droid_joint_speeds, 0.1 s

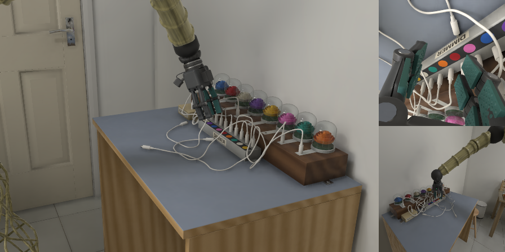R joints 110 11 44 89 -91 -63 -56, 847 -54 110, 28 -32 -90, 75 67 0, 51. Torso joints 710. Base. Camera 457 -1413 591, 22 91 -35, 97 -22 1

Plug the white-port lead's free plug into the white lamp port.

[0.10, -0.06, -0.34, 0.49, -1.38, 0.51, -0.08, 0.55, 0.004, 0.000, 0.000, 0.00]
